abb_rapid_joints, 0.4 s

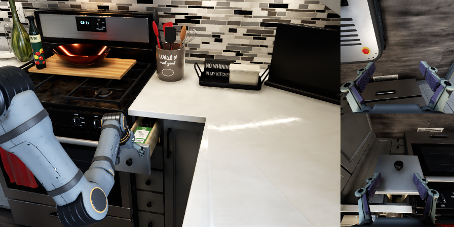R joints -10 30 113 24 -71 12, 484 -315 845, 49 0 -87, 0 100 0, 82. L joints -20 5 41 0 -16 0, 107 280 449, 10 7 -99, 2 100 8, 106. Torso joints 752. Camera -394 -664 1527, 86 19 -48, 21 -98 0
T_ROB_R: MoveAbsJ [-10.3,29.5,112.8,23.6,-70.7,11.6], vmax, fine, tool0;
T_ROB_R: g_MoveTo 82.3;
T_ROB_L: MoveAbsJ [-20.2,4.7,41.3,0.0,-15.5,0.3], vmax, fine, tool0;
T_ROB_L: g_MoveTo 106.0;
Set_torso [752.5];

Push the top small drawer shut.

T_ROB_R: MoveAbsJ [6.9,18.6,93.6,18.1,-65.0,1.1], vmax, fine, tool0;
T_ROB_R: g_MoveTo 82.0;
T_ROB_L: MoveAbsJ [-20.1,4.7,41.3,0.0,-15.5,0.3], vmax, fine, tool0;
